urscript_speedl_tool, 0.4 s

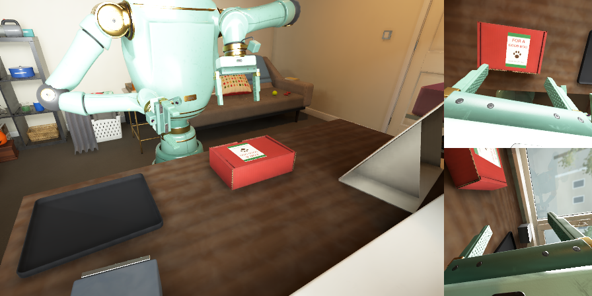R -142 266 650, 60 21 -77, 10 -98 -19, 110. L 52 181 692, 10 96 -24, -93 1 -36, 110. Base. Camera 404, 0 45 89, 100 0 0

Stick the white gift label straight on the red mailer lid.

halt
